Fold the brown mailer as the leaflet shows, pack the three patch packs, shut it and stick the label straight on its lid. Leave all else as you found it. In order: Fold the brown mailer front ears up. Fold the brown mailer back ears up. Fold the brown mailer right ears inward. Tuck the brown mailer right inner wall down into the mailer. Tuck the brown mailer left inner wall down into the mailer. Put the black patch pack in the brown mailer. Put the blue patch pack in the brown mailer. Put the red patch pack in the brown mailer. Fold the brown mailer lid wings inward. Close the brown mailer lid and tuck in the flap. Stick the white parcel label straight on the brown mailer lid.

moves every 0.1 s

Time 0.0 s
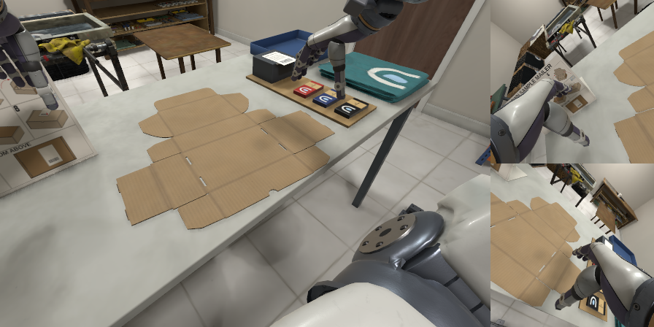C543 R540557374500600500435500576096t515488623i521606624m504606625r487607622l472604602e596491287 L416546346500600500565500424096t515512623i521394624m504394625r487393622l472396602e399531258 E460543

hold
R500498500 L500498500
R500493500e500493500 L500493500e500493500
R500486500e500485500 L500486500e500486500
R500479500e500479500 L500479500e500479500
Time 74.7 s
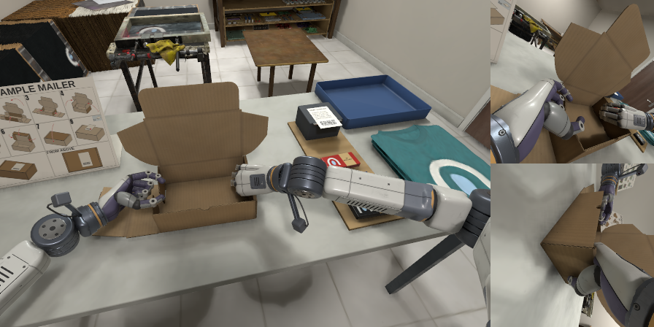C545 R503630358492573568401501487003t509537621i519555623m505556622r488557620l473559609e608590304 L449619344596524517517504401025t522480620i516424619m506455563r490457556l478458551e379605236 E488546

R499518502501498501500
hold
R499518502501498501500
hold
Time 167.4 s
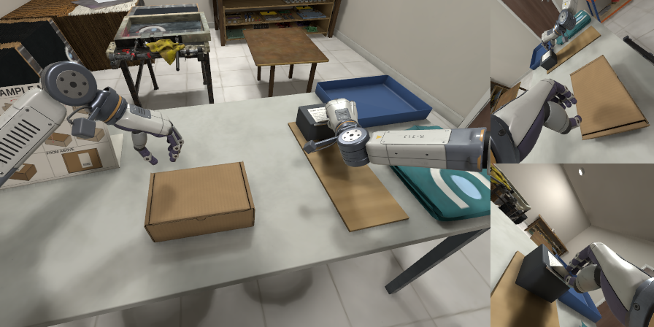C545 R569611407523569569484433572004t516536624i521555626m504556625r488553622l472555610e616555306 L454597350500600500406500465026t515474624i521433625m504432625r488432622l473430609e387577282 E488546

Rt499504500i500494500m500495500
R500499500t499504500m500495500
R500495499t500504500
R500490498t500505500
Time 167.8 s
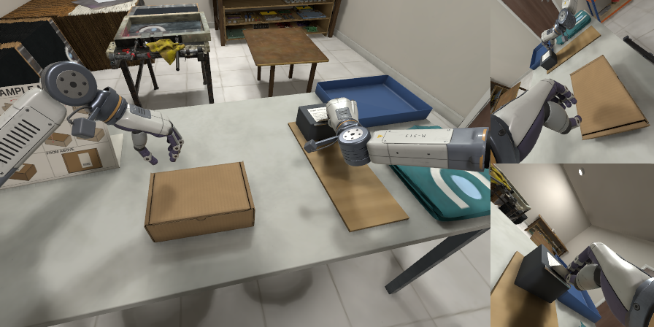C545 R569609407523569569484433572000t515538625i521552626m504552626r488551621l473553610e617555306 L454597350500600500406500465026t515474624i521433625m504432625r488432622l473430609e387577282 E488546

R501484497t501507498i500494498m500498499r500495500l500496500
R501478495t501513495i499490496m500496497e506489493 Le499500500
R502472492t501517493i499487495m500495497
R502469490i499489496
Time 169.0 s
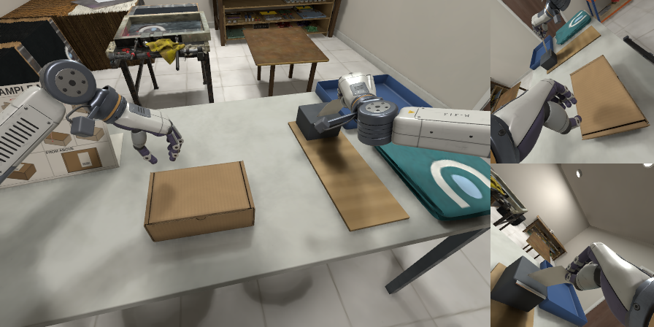C545 R570589401523569569484433572000t515540624i522549625m505551625r488547621l473549610e624548297 L454597350500600500406500465026t515474624i521433625m504432625r488432622l473430609e387576282 E488546

R497500497
R492500492
R484500485e497496503
R476499478500499499500
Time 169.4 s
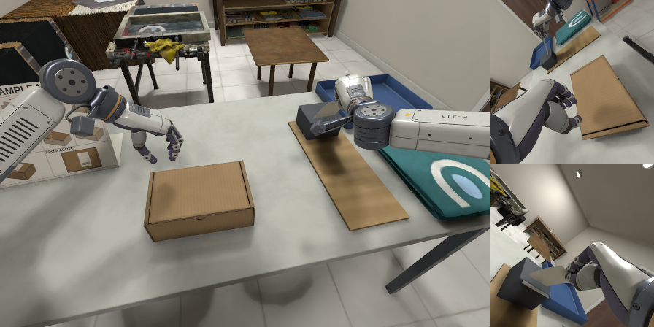C545 R566588397523569569484433572000t515540624i522549625m505551625r488547621l473549610e623547298 L454596350500600500406500465026t515474624i521433625m504432625r488432622l473430609e387576282 E488546

R467498471500498499500
R462498465
R459499461500498500500e487497515
R458499461
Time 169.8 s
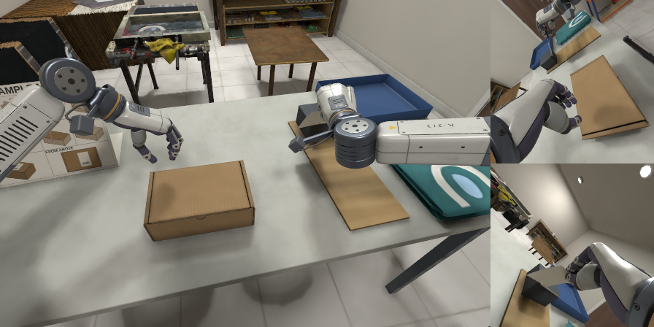C545 R551588383521568570482433572000t515540624i522549625m505551625r488547621l473549610e620547302 L454596350500600500406500465026t515474624i521433625m504432625r488432622l473430609e387577282 E488546

R457500461500498500500
R457500461e474499526
R456498460499498500500e469497528
R457498461e462497531
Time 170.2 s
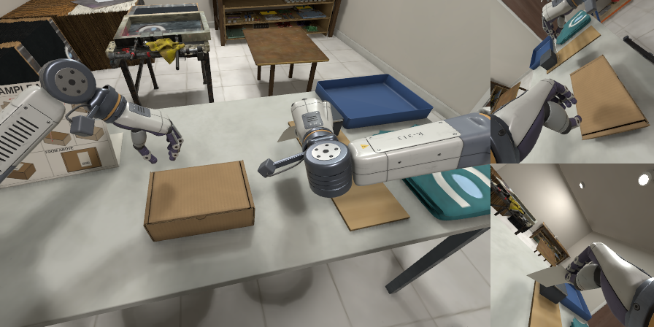C545 R533587367520569570480433571000t515540624i522549625m505551625r488547621l473549610e611545311 L454596350500600500406500465026t515474624i521433625m504432625r488432622l473430609e387576282 E488546

R455499462500498500500e456499533
R454500463e448502534
R452502466500499500500e440507532
R451503471499499500500e436502528
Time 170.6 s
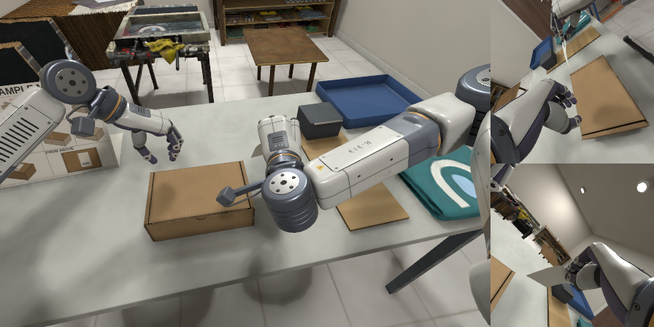C545 R515588353518569570479433571000t515540624i522549625m505551625r488547621l473549610e590546325 L454596350500600500406500465026t515474624i521433625m504432625r488432622l473430609e387576282 E488546

R454504478e427470521
R460503484e422445510
R464503487e425446500
R458505488500500500500t503518493i498489496m500495498e430468495
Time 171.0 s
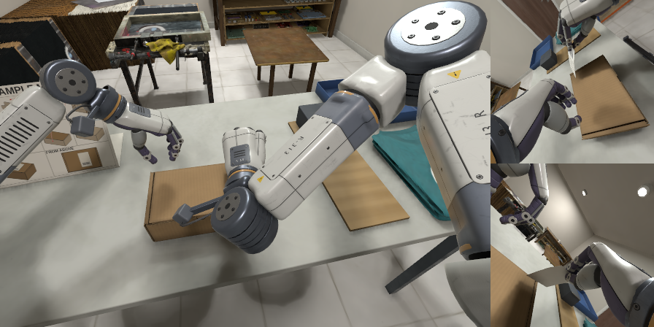C545 R499589346518568571478433571000t515540624i522549625m505551625r488547621l473549610e561532330 L454596350500600500406500465026t515474624i521433625m504432625r488432622l473430609e387576282 E488546

R450507489e431486493
R447509490e438498492
R451511490e447506492
R468517489e460507492
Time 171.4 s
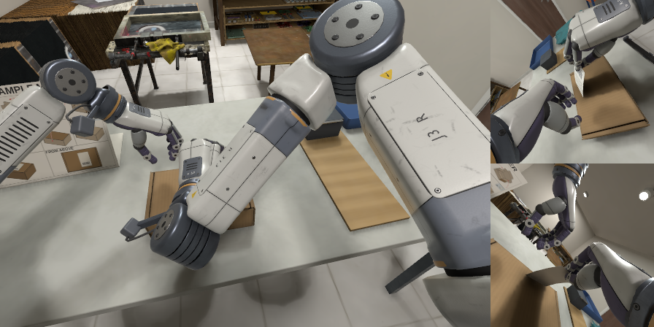C545 R479593342518569571478433571000t516540624i523549625m505552626r488547621l473549610e536529327 L454596350500600500406500465026t515474624i521433625m504432625r488432622l473430609e387576282 E488546

R486522489e470506493
R499524488e475503492
R503523488e478501492
R504521488e478501491
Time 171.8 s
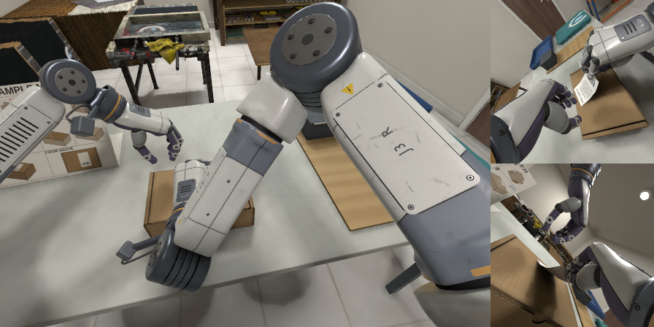C545 R478603337518569571478433571000t516540624i523549625m505552626r488547621l473549610e524531323 L454596350500600500406500465026t515474624i521433625m504432625r488432622l473430609e387576282 E488546

R503519489e481502492
R503515491e485503494
R502512493e489504496
R501506496e494502498
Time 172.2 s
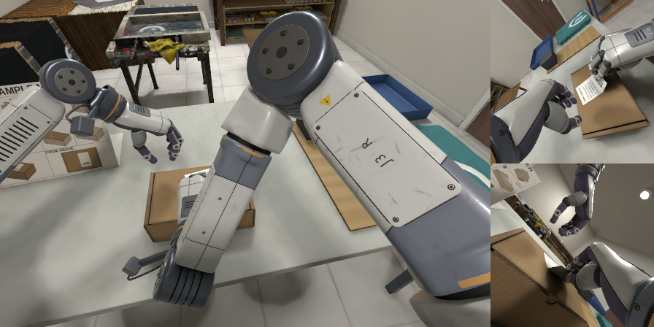C545 R479608334518569571478433571000t516540624i523549625m505552626r488547621l473549610e517532321 L454596350500600500406500465026t515474624i521433625m504432625r488432622l473430609e387576282 E488546

Re498501499
hold
hold
hold
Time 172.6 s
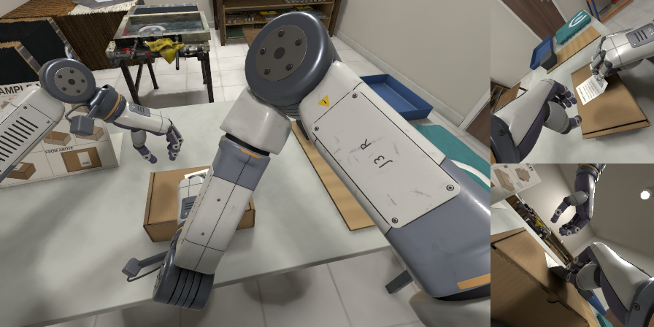C545 R479608334518569571478433571000t516540624i523549625m505552626r488547621l473549610e517532320 L454596350500600500406500465026t515474624i521433625m504432625r488432622l473430609e387576282 E488546

R500500499500503500500e494497496
R499500498500505500500e489495493
R498500498500507500500t503518493i496488495m500494497e486495491
R498500497500507500500e487496491
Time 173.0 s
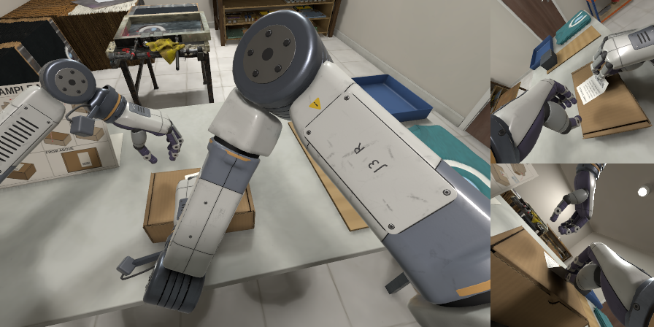C545 R478609333523569569484433572000t515540624i520549625m504552626r488547621l473549610e513531318 L454596350500600500406500465026t515474624i521433625m504432625r488432622l473430609e387576282 E488546

R499500498500507500500e489496492
R499500498500507500500t505518493i501491497e489498492
R499500498500507500500
R498500497500506500500e492498494
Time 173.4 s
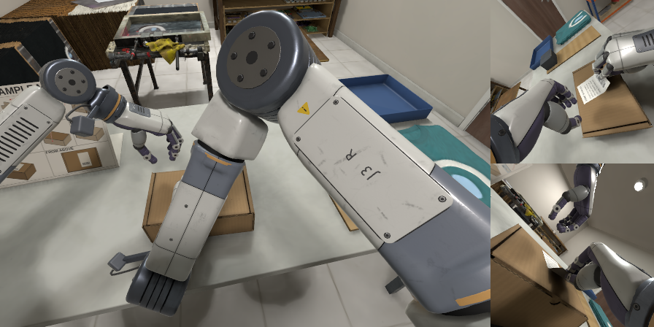C545 R478609332529569567490433573000t515539624i521549625m504552626r488547621l473549610e509530315 L454596350500600500406500465026t515474624i521433625m504432625r488432622l473430609e387576282 E488546

hold
hold
hold
hold
L500501499t500501500r500499500
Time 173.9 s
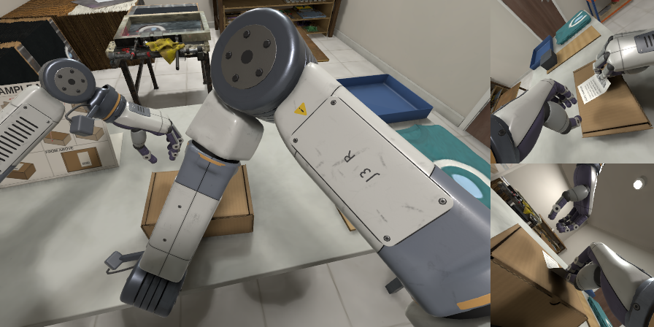C545 R478608332530569566492433574000t516539624i521549625m504552626r488547621l473549610e507530314 L454596350500600500406500465026t515474624i521433625m504432625r488432622l473430609e387576282 E488546

L500503497500501500500t500503500i500498500m500498500r500498500l500498500
L500506493
L500508490500501500500t500504500i500495500m500495500r500496500l500495500
L500511487500502500500
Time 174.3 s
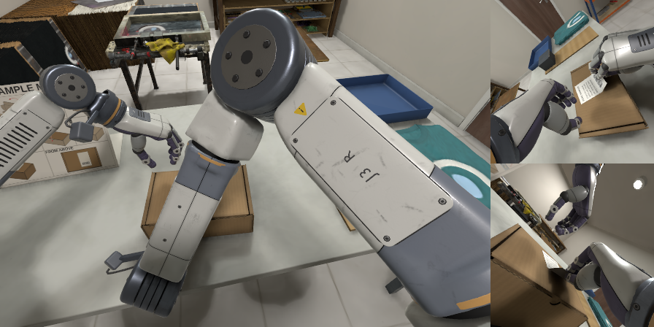C545 R478608332530569566492433574000t516539624i521549625m504552626r488547621l473549610e507530314 L454598348500600500406500466032t515477624i521430625m504430625r488430622l473428609e386577280 E488546

L501513485t500505500i500494500m500495500r500494500l500495500
L501515483500502500500
L501516483500502500500t500505500i500496500m500496500r500495500l500495500
L501518484500502500500m500497500l500497500
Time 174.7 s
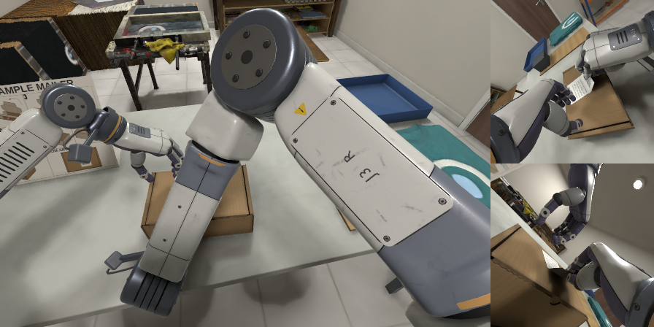C545 R478608332530569566492433574000t516539624i521549625m504552626r488547621l473549610e507530314 L454604341500600500405500469042t515481624i521424625m504425625r488424622l472422609e383581275 E488546

Rt503518493m500493496 L501518486t500503500i500498500
L501519490500501500500l500499500
L501519493m500499500
L500516497
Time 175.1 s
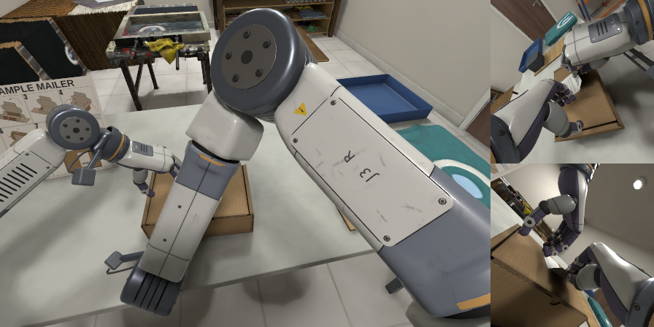C545 R478608332530569566492433574000t515539624i521549625m504552626r488547621l473549610e508530314 L455610337500600500404500470046t515484624i521423625m504423625r488422622l472420609e382584271 E488546

L500512498
L500507499
hold
hold
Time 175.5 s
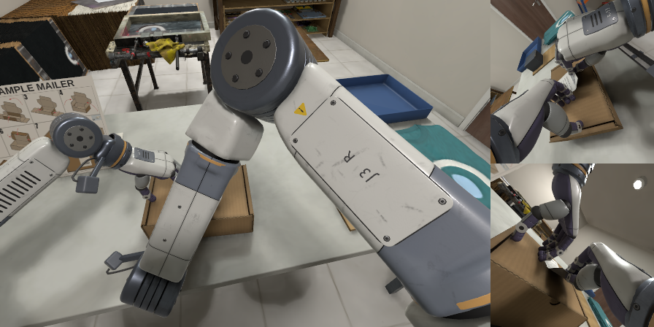C545 R478608332530569566492433573000t515539624i521549625m503552626r488547621l473549610e507530314 L455614336500600500404500470047t515484624i521422625m504422625r488422622l472420610e382586270 E488546

hold
R500499501
R500497503500499500500
R500496504e506498504
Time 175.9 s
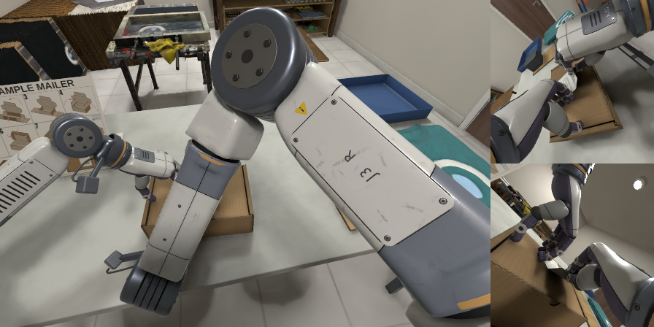C545 R478608332530569566491433573000t515539624i521548625m503552626r488547621l473549610e508529314 L455614336500600500404501470047t515484624i521422625m504422625r488422622l472420610e382586270 E488546

R501495504500498500500e508498505 Lm500500501
R500495503e507497504
R500495503500498500500e506496503
R499495503500498500500e506497503
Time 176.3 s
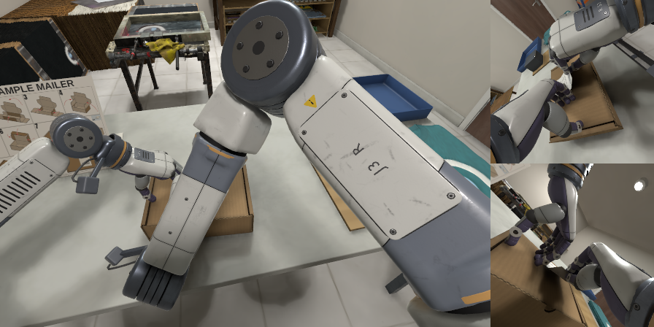C545 R478606334528569567490433573000t515539624i521549625m503551625r488547621l473549610e510528316 L455614336500600500404501470047t515484624i521422625m504423625r488422622l472420610e381586270 E488546

R500495503500498500500e506497503
R500495503500498500500e507495503
R500495503500498500500e506496502
R499495503500498500500e506496502
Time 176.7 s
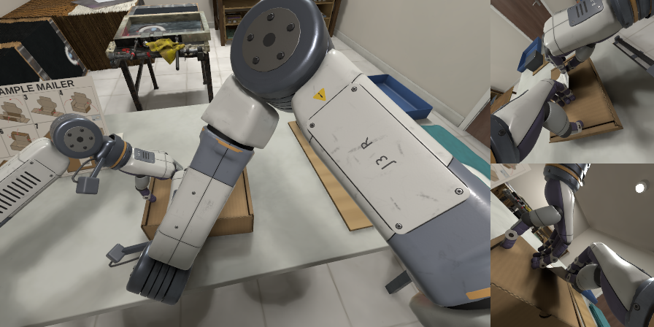C545 R478604335526569568487433573000t515539624i521549625m503551625r488547621l473549610e513527317 L455614336500600501404501470047t515484624i521422625m504423625r488422622l472420610e381586270 E488546

R499494503500498500500e507495503
R500494503500498500500e507496503
R500494503500498500500e507497503
R500495503e506497502
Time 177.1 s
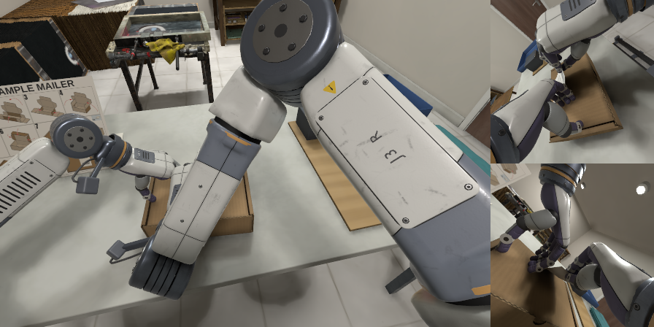C545 R478602336524569568485433573000t515539624i521549625m503551625r488547621l473549610e515526318 L455614336500600501404501471047t515484624i521422625m504423625r488422622l472420610e381586270 E488546

R500495503500499500500e506497502
R500495502500498500500e506497502 Lm500499500
R500494502e507497503
R500494502500498500500e506498502
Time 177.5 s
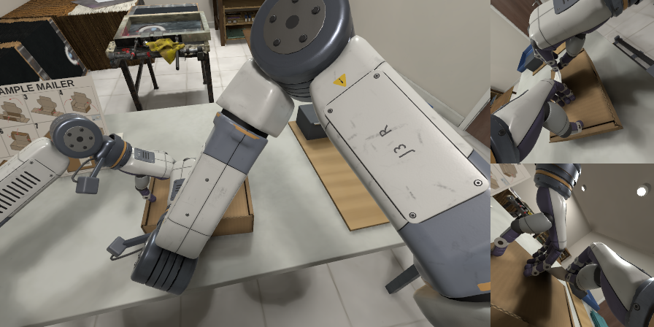C545 R478599337523569569484433572000t515539624i521549625m503551625r488547621l473549610e518524319 L455614336500600500404500471047t515484624i521422625m504422625r488422622l472420610e381586270 E488546

R500494502t502519493m501493497e506498502
R500494502500499500500e506498502 Lm500499501
R499494502500499500500e505498502
R500495502e505498502
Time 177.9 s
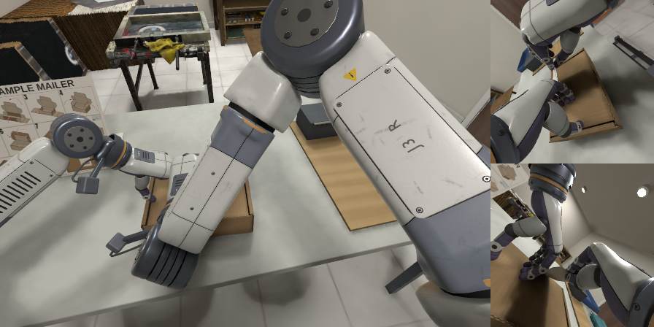C545 R477597337522569569483433572000t515539625i521549625m504551625r488547621l473549610e520524319 L455614336500600500404500471047t515484624i521422625m504422625r488422622l472420610e381586270 E488546

R500495502500499500500e506498502
R500494501e506498502
R500494501500499500500e506498502 Lm501499501
R500494501e506498502
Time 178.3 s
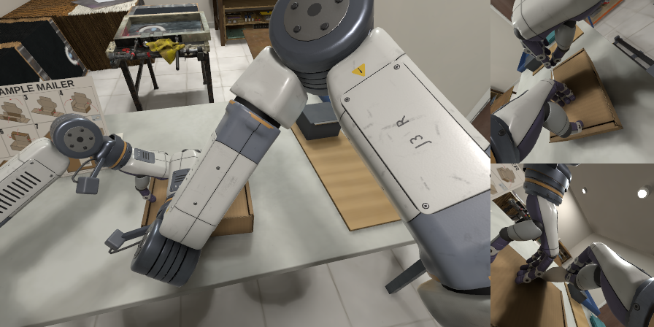C545 R477595338521569569482433572000t515539625i521549625m504551625r488547621l473549610e523523320 L455614336500600500404500471047t515484624i521422625m504422625r488422622l472420610e381586270 E488546

R500494502500499500500e507497502
R500494502e506498502
R500494502e506499502
R499494501500499500500e506501503
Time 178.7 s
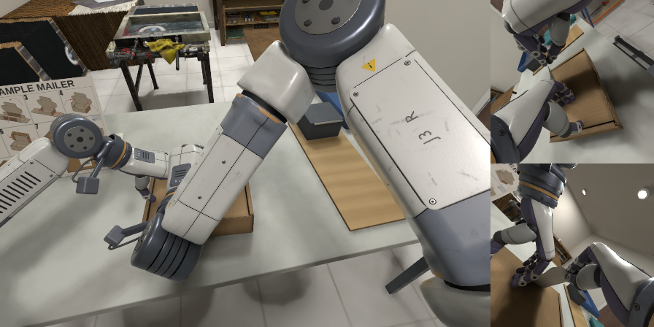C545 R477592339520569570481433572000t515539625i521549625m504551625r488547621l473549610e525522321 L455614336500600501404501470047t515484624i521422625m504422626r488422622l472420610e381586270 E488546

R499494501e507500503
Re504501502 Lm500498500
hold
R500500500
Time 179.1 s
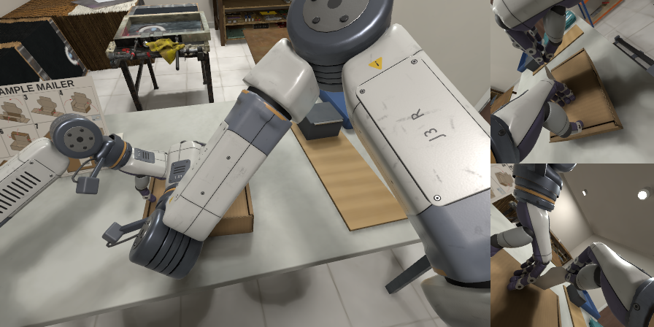C545 R477591339520569570480433572000t515539625i521549625m504551625r488547621l473549610e527522322 L455614336500600501404500470047t515484624i521422625m504422625r488422622l472420610e381586270 E488546

hold
hold
R501500502500501500500 L500504500m500499501
R502500505e504506503 L500506500
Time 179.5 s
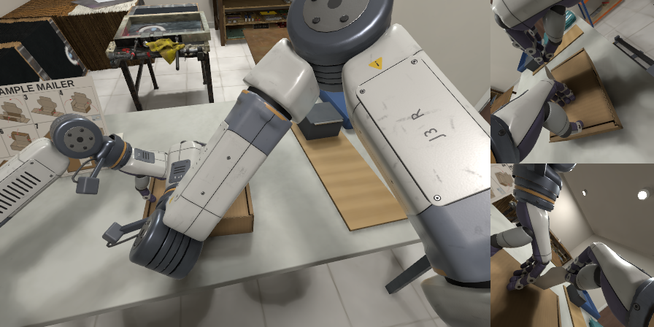C545 R477590339520569570481433572000t515539625i521549625m504551625r488547621l473549610e527522322 L455615336500600501404501470047t515484624i521423625m504422625r488422622l472420610e381586270 E488546

R502500507500502500500e506507505 L501506503499499500500
R502500509500503500500 L502506506499497501500
R503500512500504500500 L503506512499495501500m499498501
R505500515500505500500 L504506516499493501500t500498500
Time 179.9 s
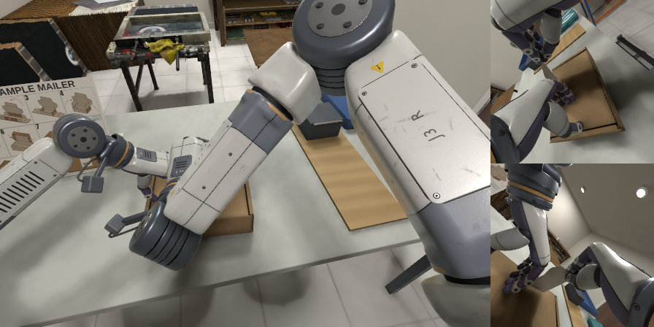C545 R478590342523569569484433572000t515539625i521549625m504551625r488547621l473549610e529525324 L455615339500600501405501467047t515486624i521424625m505424625r488422622l472420610e382586272 E488546

R505500517500505500500 L505506519499492500500m499496502
R505500518500506500500 L506506519499492500500i500498501
R505500517500506500500 L505506516500493501500t500497501i500497501m499495502
R505500517500506500500 L503506512500495501500m499494502
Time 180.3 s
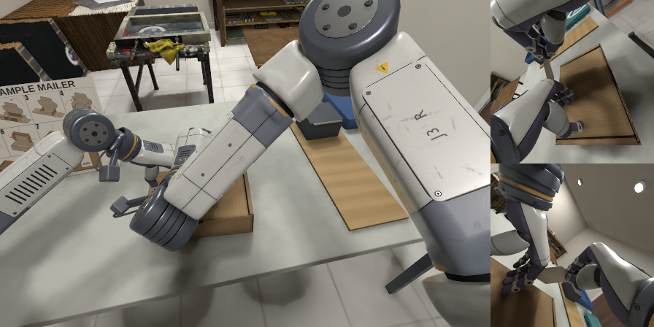C545 R481590348528569567489433573000t515539625i521549625m504551625r488547621l473549610e531525325 L458615345501600500409501458045t516485624i522425625m504425625r488422622l472420610e385586275 E488546

R504500514500504500500 L501503507t499497500i499496500m499493502
R503500511499503500500 L500498505t498495500i499497500m499495502r500501500l500501500
R502500509499502500500 L499488506
R501500506500502500500 L499478508t500497500i500504500m500502501r500503500l500504500
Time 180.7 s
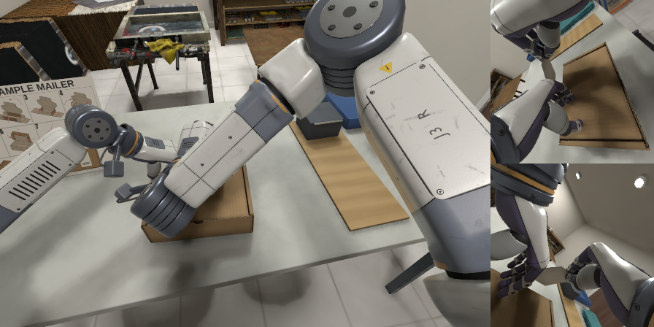C545 R482590352531569565493433574000t515539625i521549625m504551625r488547621l473549610e533526325 L458613346500600500410500456046t515481625i521421626m503420627r488423622l472420609e386585276 E488546

R501499503 L498474511t501495499i500503499m501505498r500503500
L497476515i500504500m501506498r500505500l500505500
R500500500 L496479518t500499500i500501500m501503499
L496480518t500498500i500502500m500502500r500504500l500504500
